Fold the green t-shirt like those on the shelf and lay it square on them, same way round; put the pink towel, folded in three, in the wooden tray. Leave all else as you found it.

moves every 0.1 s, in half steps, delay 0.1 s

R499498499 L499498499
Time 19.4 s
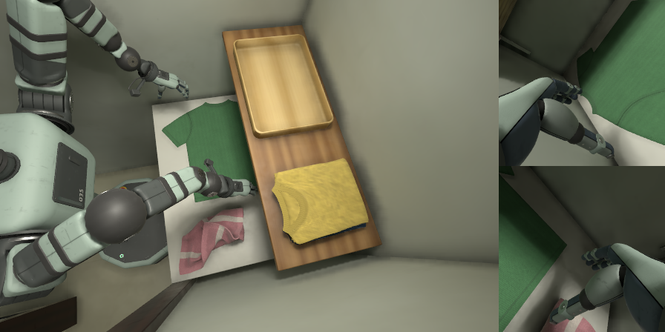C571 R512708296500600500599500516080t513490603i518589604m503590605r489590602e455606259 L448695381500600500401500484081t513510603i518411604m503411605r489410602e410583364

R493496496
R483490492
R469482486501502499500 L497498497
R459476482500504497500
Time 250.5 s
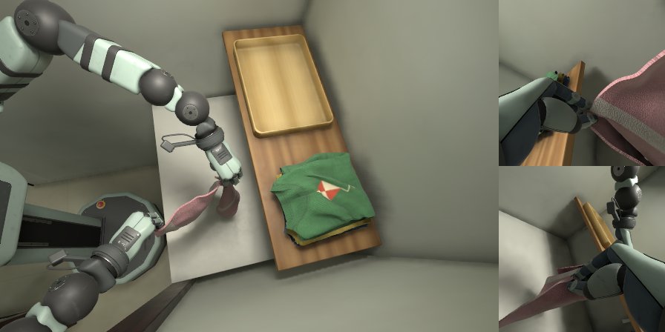C571 R458647261513596524547473584000t512530605i515542605m502540606r489538602e399564196 L501647287516597482437524574000t515469605i523459605m503461605r490462602e415596343

R499538499e503542500 L497538500e503544497
R499538499e503542500 L497540500e503544497
R497538500e503542500 L497538500e503544497
R497540500e504544501 L496540499e503544497
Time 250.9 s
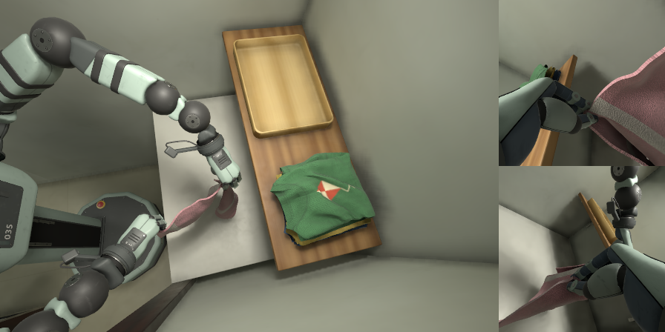C571 R458654261513596524547473584000t512530605i515542605m502540606r489538602e399570196 L502655287515597482437524574000t515469605i523459605m503461605r490462602e414603343

R497540500e504544501 L497538500e503544497
R497532500e499540501 L499532499e503542497
R497520500e494532500 L499520499e501532496
Le500516497
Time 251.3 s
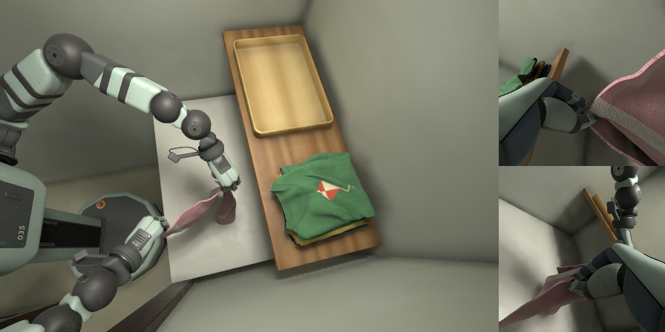C571 R458664261513596524547473584000t512530605i515542605m502540606r489538602e398581196 L502664287515597482437524574000t515469605i523459605m503461605r490462602e414613343

hold
hold
hold
hold
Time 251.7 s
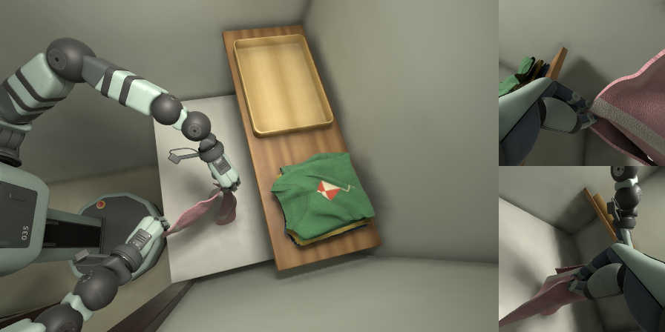C571 R458664261513596524547472584000t512530605i515542605m502540606r489538602e397581196 L501664287516597482437524574000t515469605i523459605m503461605r490462602e414613343

R499500499
hold
R496500502 L496498502501500499500
R492500509497498497500 L495498509503502497500
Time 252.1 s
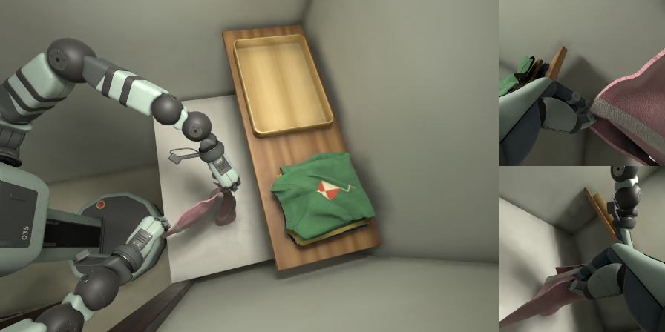C571 R458664261513596524547473584000t512530605i515542605m502540606r489538602e397581196 L502664287515597482437524574000t515469605i523459605m503461605r490462602e414613342

R488500519496494496500 L494498516505504497500
R485498532493490496500 L493500526508508494500
R481498542490488496500 L492500533511510494500
R479498554488486495500 L491498540512512492500
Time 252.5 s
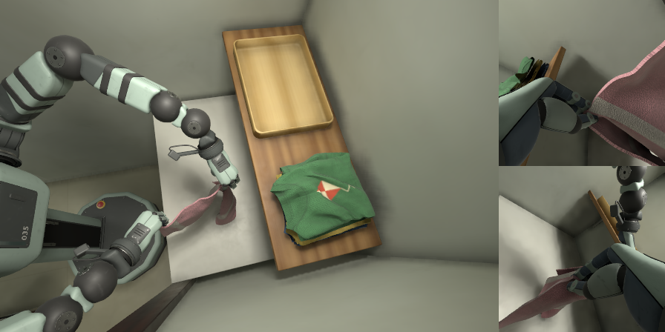C571 R456664266514597521542475587000t512530605i515542605m502540606r489538602e397580202 L501664291518597486441522577000t515469605i523459605m503461605r490462602e413612344

R475498561488484495500 L490498547516512491500
R474500562488482495500 L489500549516514491500
R477500562487482494500 L490498547516514491500
R478500564487482494500 L491500546516514491500
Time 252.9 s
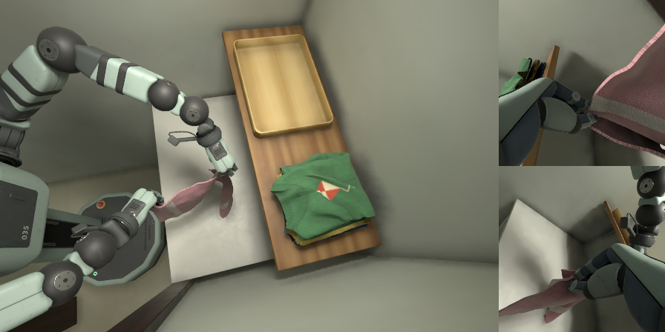C571 R452664278515598515532481593000t512530605i515542605m502540606r489538602e396579211 L500664300523597494449518584000t516469605i523459605m503461605r490462602e410610347

R479500562488482495500 L493500547516514491500
R482500562490484493500 L491500549515514489500
R484502563493484493500e509512541 L493500547512512489500
R484502563493484493500e523516526 L491502546511512488500
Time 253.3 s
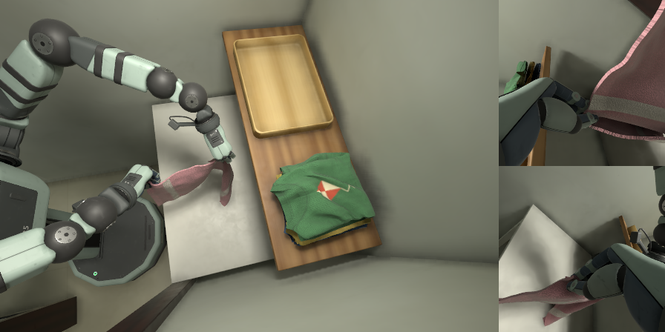C571 R448664292518598507518489598000t512530605i515542605m502539606r489538602e395580223 L499664311530595502459511591000t516469605i523459605m503461605r490462602e407608349

R484502560494486492500e531518520 L491504546511512488500
R484504560495486493500e534522519 L493504547511512488500
R484506560495484493500e535526524 L494504546511514488500
R485506562495484493500e529528534 L494506546511514488500
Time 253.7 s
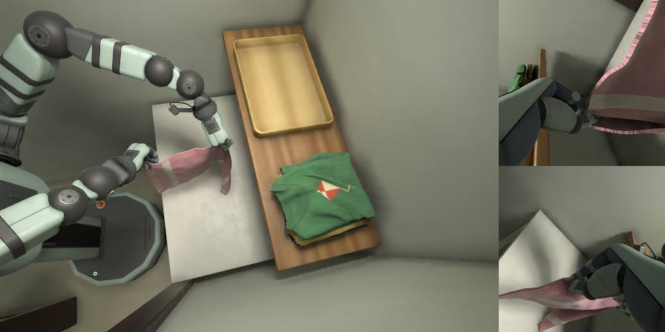C571 R445665306522597505507494600000t512530605i515542605m502539606r489538602e400584228 L498665322539592507468507595000t516469605i523459605m503461605r490462602e404608354

R486506560495486493500e522528538 L494506546509512490500
R487506553495488493500e522528536 L497506540508510491500
R488504543496490496500e520526529 L498504533507508490500
R492502530497492497500e517520523 L496504523507506493500
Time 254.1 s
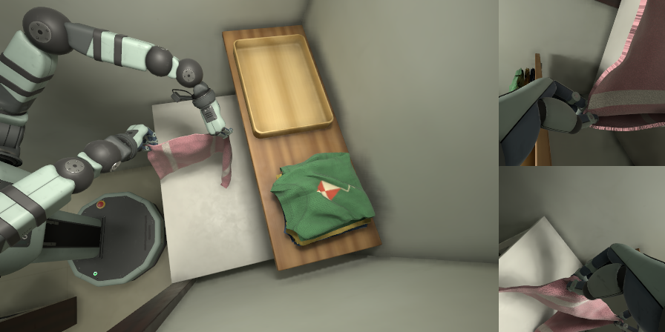C571 R442667321527596503495498600000t512530605i515542605m502539606r489538602e406590236 L498667334548587509478502598000t516469605i523459605m503462604r490462602e401609358

R493502520498494496500e512516516 L496500513504504496500
R495500509 L496498504
L497500500
hold
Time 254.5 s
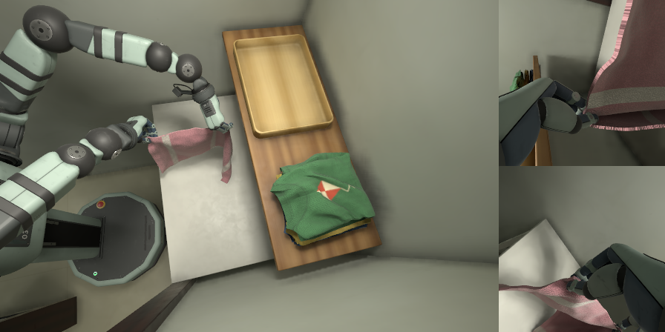C571 R441668325528596502492500600000t512530605i515542605m502539606r489538602e407592238 L497668337551586510481500598000t516469605i523459605m503462604r490462602e401610359

hold
hold
hold
R498498496 L497498495
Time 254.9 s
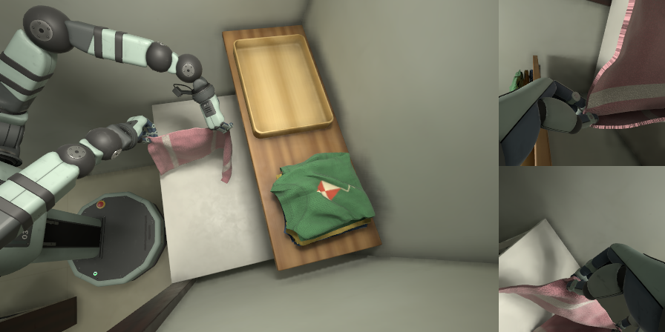C571 R441668325528596503492500600000t512530605i515542605m502539606r489538602e407592238 L498668337551586510481500598000t516469605i523459605m503462604r490462602e401610359

hold
hold
hold
hold
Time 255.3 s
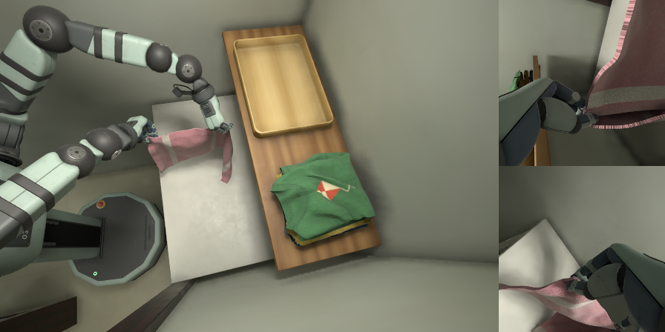C571 R441668324528596503492500600000t512530605i515542605m502539606r489538602e407592238 L498668336551586510481500598000t516469605i523459605m503462604r490462602e401610359

hold
hold
hold
hold
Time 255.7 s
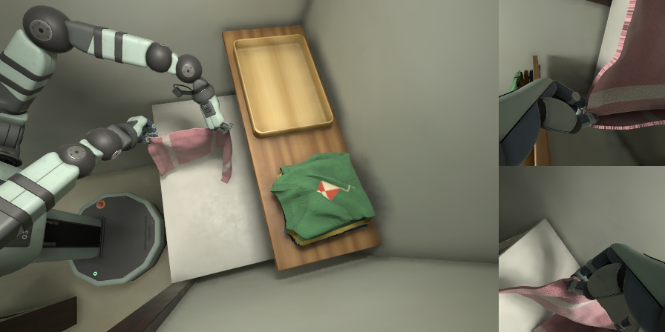C571 R441668325528596503492500600000t512530605i515542605m502539606r489538602e407592238 L498668336551586510481500598000t516469605i523459605m503462604r490462602e401610359

hold
hold
hold
hold
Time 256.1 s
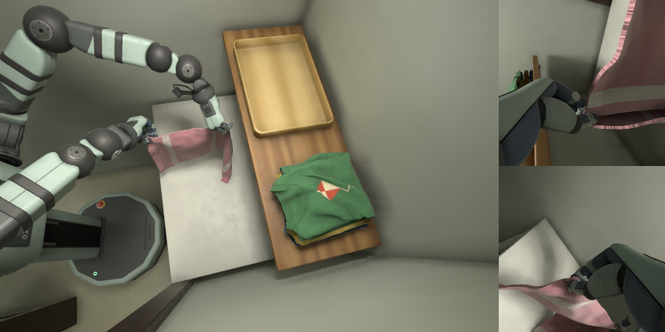C571 R441668325528596503492500600000t512530605i515542605m502539606r489538602e407592238 L498668336551586510481500598000t516469605i523459605m503462604r490462602e401610359

hold
hold
hold
hold
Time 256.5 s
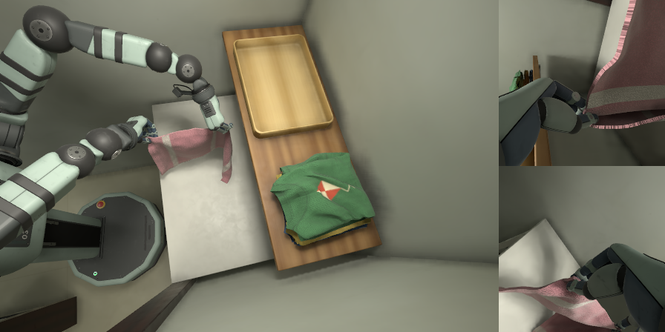C571 R441668324528596503492500600000t512530605i515542605m502539606r489538602e407592238 L498668336551586510481500598000t516469605i523459605m503462604r490462602e401610359

hold
hold
hold
hold
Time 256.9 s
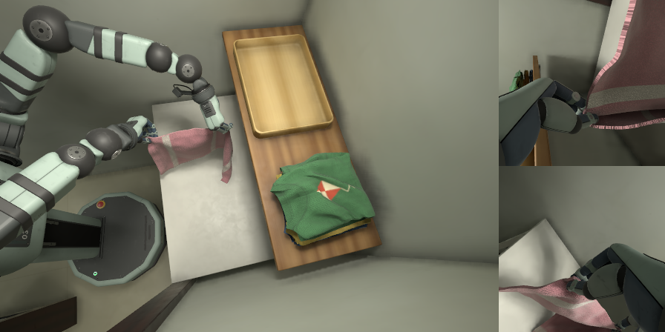C571 R441668325528596503492500600000t512530605i515542605m502539606r489538602e407592238 L498668336551586510481500598000t516469605i523459605m503462604r490462602e401610359

hold
hold
hold
hold
hold
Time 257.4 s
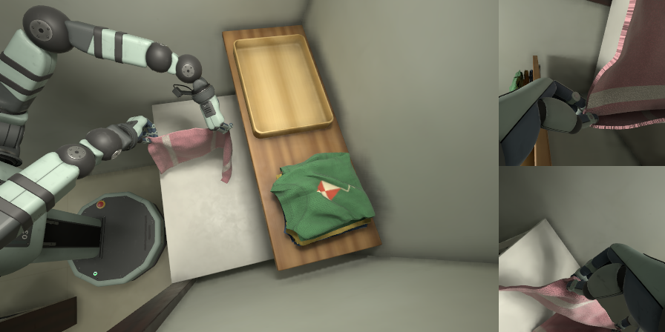C571 R441668325528596503492500600000t512530605i515542605m502539606r489538602e407592238 L498668336551586510481500598000t516469605i523459605m503462604r490462602e401610359

hold
hold
hold
hold
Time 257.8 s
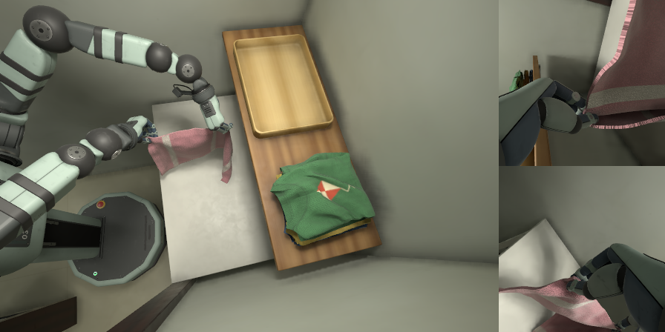C571 R441668325528596503492500600000t512530605i515542605m502539606r489538602e407592238 L498668336551586510481500598000t516469605i523459605m503462604r490462602e401610359

hold
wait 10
R501500490 L501500490
R506504481 L503504481
R513508471500502500500 L506506473
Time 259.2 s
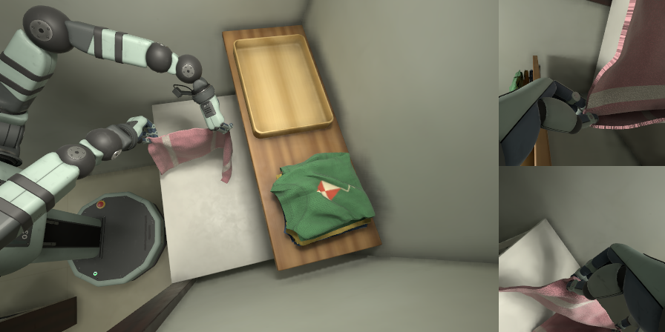C571 R442668324528596502492500600000t512530605i515542605m502539606r489538602e407592238 L498668336551586510481500598000t516469605i523459605m503462604r490462602e401610358

R516510464 L507510466501498499500
R519514458499502501500 L509514457
R521518452499504501500 L509516451500496500500
R523520451500504500500 L511520448500496503500
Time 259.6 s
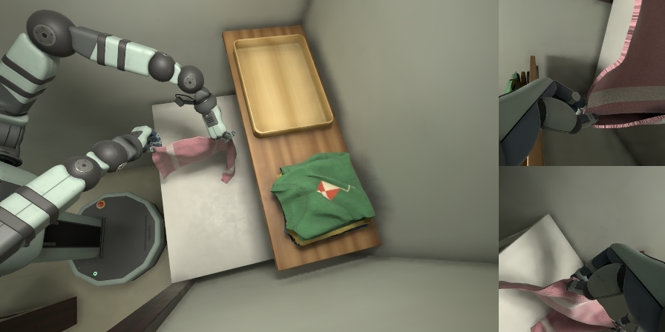C571 R446671316528596501493500600000t512530605i515542605m502539606r489538602e410591232 L500671328551585511480500598000t516469605i523459605m503462604r490462602e405610354

R521520449500504500500 L511522448500494503500
R521522449500506500500 L513522447500494503500
R523524451500506500500 L513520447499494504500e528518474
R520526451500506500500 L510524450497492506500
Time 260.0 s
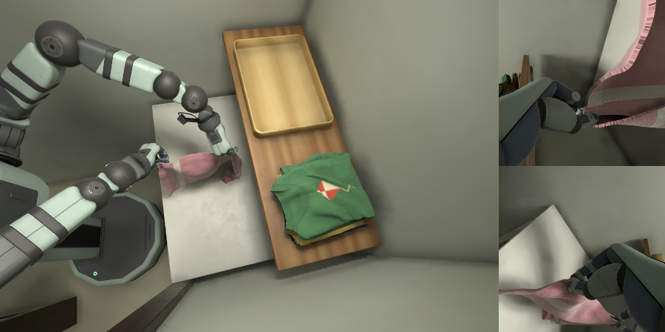C571 R451676305527596500497500600000t512530605i515542605m502539606r489538602e413592226 L503676317548587513475500597000t516470605i523459605m503462604r490462602e410612348

R516528452500506500500 L509526451497492506500
R514528454503506500500 L509528454499492504500
R513530453503506500500 L507532456496492504500
R513534453503506500500 L506536457495494506500
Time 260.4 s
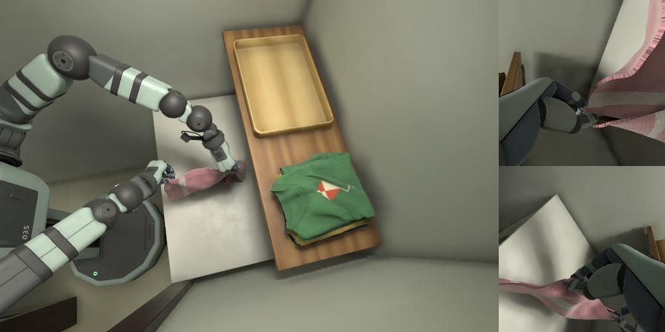C571 R455682295527596500502499600000t512530605i515542605m502539606r489538602e416593220 L506683307543589514469500595000t516470605i523459605m503462604r490462602e415615343

R513536455503506500500 L506538460495494506500
R512536457503506500500 L506538463496492504500
R509536457501506499500 L506538463496492504500
R509536457501506499500 L505538461495492506500
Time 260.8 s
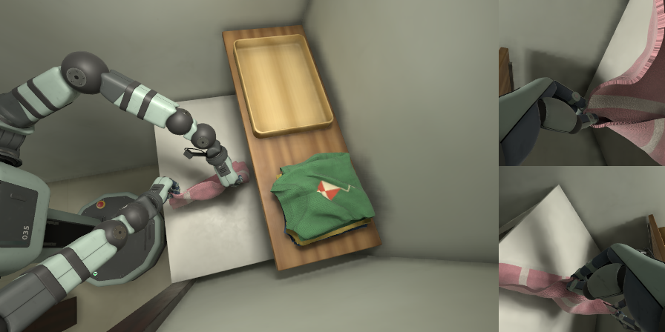C571 R458690287527596501506497600000t512530605i515542605m502539606r489538602e419595216 L507690299539591513465502594000t515470605i523459605m503462604r490462602e419620339

R509536457503506500500 L504540463495492506500
R510536456503508500500 L504540466495492506500
R509536457503508500500 L502540464493492507500
R508538458503508500500 L502540467493490507500
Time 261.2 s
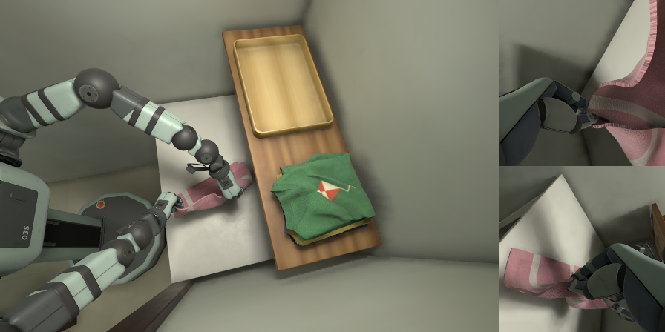C571 R461699276528596501512496599000t512530605i515542605m502539606r489538602e425600209 L509701290533594511458504591000t515470605i523459605m503462604r490462602e424628332

R508538458503508500500 L502538467493490505500
R508532464501506499500 L501534472493490505500
R505528470501506499500 L500530476496492504500
R503522479 L501522484497494503500
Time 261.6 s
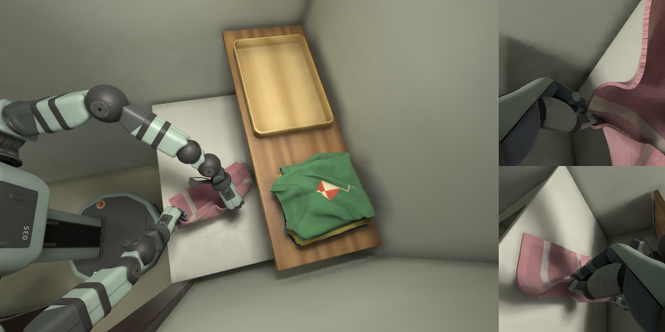C571 R463707268528596501517494598000t512530605i515542605m502539606r489538603e428605205 L509709284528596508451507587000t515470605i523459605m503462604r490462602e427634327

R501514484500502500500 L498516490497496503500
R500506492500502500500 L498506496
hold
hold
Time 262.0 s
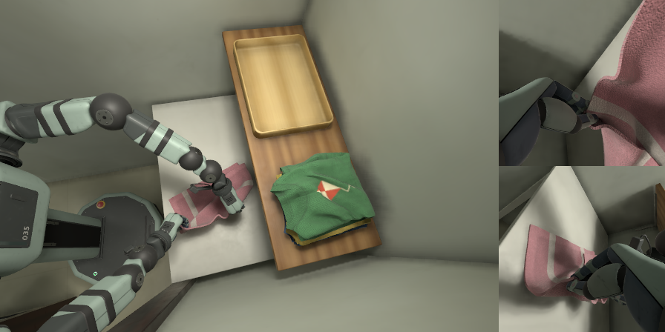C571 R464710265528596501519493598000t512530605i515542605m502539606r489538603e429607203 L510712282526596508449507586000t515470605i523459605m503461604r490462602e427636326

hold
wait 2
R497498503 L496500504
hold
R499498501
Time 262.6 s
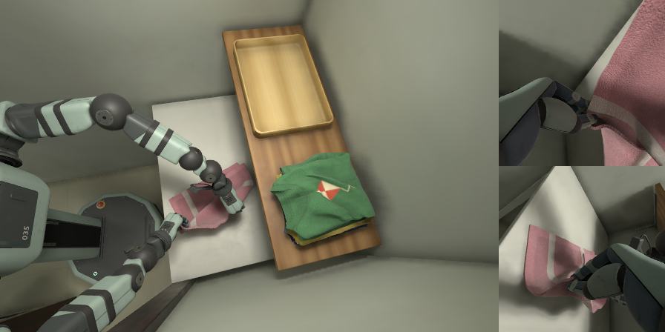C571 R464710265528596501519493598000t512530605i515542605m502539606r489538603e429607204 L510712282526596508449507586000t515470605i523459605m503461604r490462602e427637326

hold
hold
L497504497499498501500
L498514496497496503500
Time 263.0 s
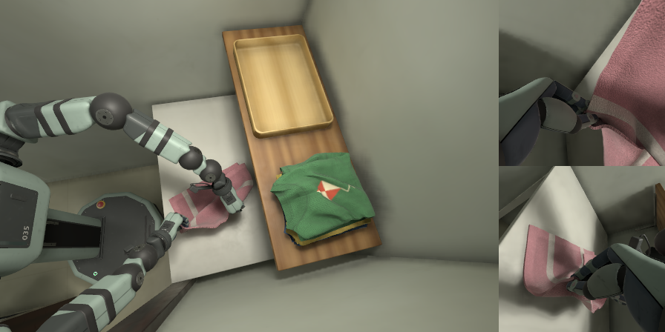C571 R464710265528596501519493598000t512530605i515542605m502539606r489538603e429607204 L510713282526596508449507586000t515470605i523459605m503461604r490462602e427637326

L500524494496494504500
L500530494496492504500
L498534493497492506500
L498534493496492507500
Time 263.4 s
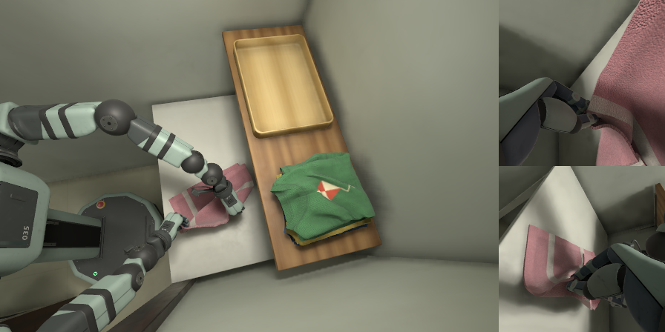C571 R464710265528596501519493598000t512530605i515542605m502539606r489538603e429607204 L510719281522597506445507583000t515470605i523459605m503461604r490462602e428641325

L498528493496492504500
L498518496497494503500
L499506499
hold
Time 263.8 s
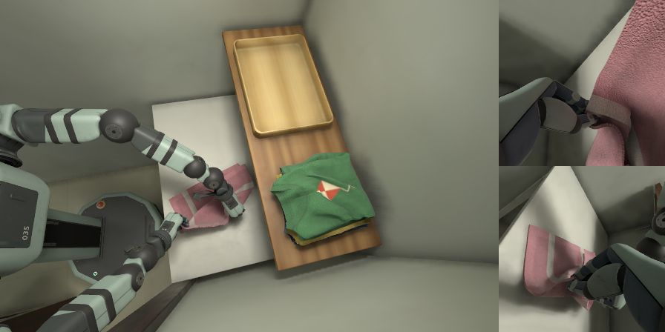C571 R464710265528596501519493598000t512530605i515542605m502539606r489538603e429607204 L510724279518598505440507580000t515470605i523459605m503461604r490462602e429647322

L497498500
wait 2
Lt500481493i494510496m500503499r500498500
Lt499493497i495500499m500493501r499490501
Lt498508499i497488500m500481501r499481501
Lt499514500i498482500m500477501r500481500
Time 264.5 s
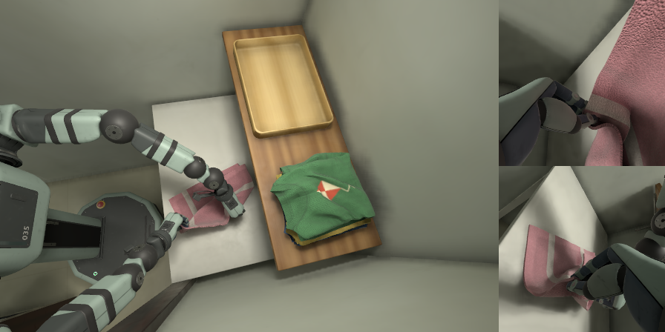C571 R464710265528596501519493598000t512530605i515542605m502539606r489538603e429607204 L510724279518598505440507580002t513470604i519456606m503455605r489454603e429647322

Lt500516500i499480499m501482500
Lt500510500i499486499m500491500r501492499
Lt500504500i499494500r500495500
hold
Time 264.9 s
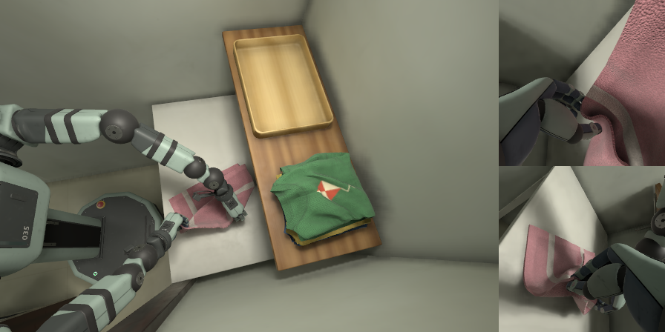C571 R464710265528596501519493598000t512530605i515542605m502539606r489538603e429607204 L510724279518598505440507580034t513484604i518437605m503438605r489439602e429647322

Li500501500r500498500
Li500501500
hold
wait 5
L496486502497498500500
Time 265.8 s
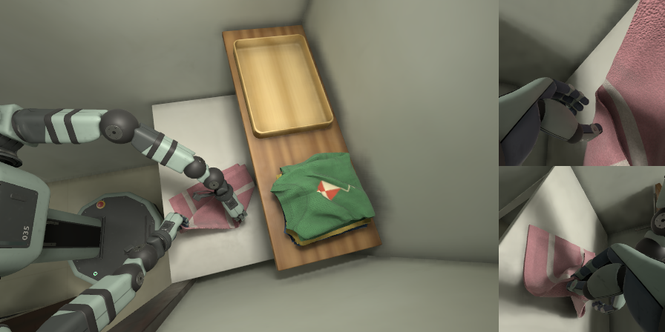C571 R464710265528596501519493598000t512530605i515542605m502539606r489538603e429607204 L510724279518598505440507580034t513484605i518438605m503438605r489437602e429647322

L495474503497496500500
L491462508497494500500
L485454511496490502500e493468529
L474454517495482503500
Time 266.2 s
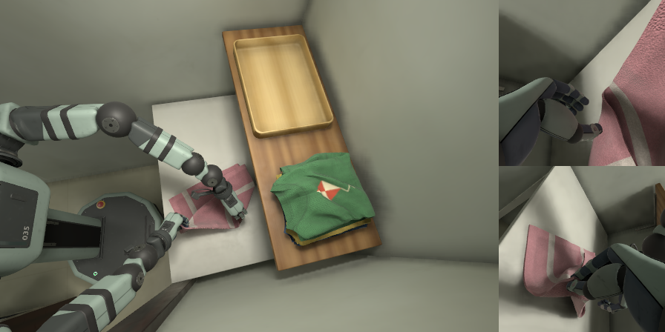C571 R464710265528596501519493598000t512530605i515542605m502539606r489538603e429607204 L509718280518598504437508578034t513484605i518438605m503438605r489437602e428642324

L463462526493476505500
L451470531493472505500
L440476535493472505500
L434482532493472502500
